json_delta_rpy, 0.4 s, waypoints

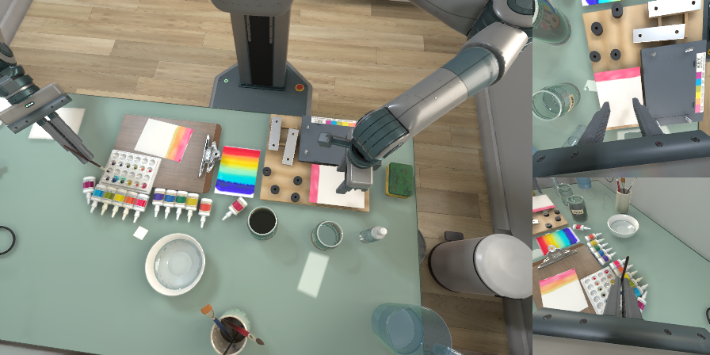R 653 -340 141, 48 48 -73, 71 -70 0, 5. L 615 310 75, 0 0 -100, -100 -1 0, 50. Base. Camera 863 145 770, -31 -5 -95, -12 99 -1

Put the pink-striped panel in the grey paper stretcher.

{"right": {"position": {"x": -0.1, "y": 0.2, "z": -0.1}, "grip": 0.00}, "left": {"position": {"x": 1.5, "y": -1.7, "z": -42.2}, "rotation": {"roll": 0.0, "pitch": 0.1, "yaw": -0.5}}}
